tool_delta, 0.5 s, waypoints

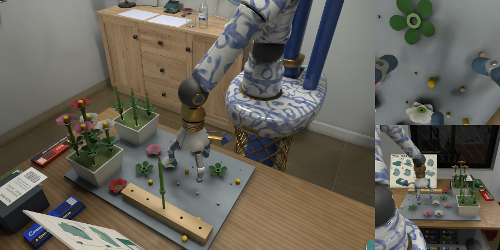R 13 583 582, 0 100 3, -67 2 -74, 98, tips 0 -61 147, 47 27 147, -48 28 147. Base. Camera 1426, 0 60 80, 100 1 0

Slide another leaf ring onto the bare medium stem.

R543440500498502523474t500516500i490494500m511494500 B500500500
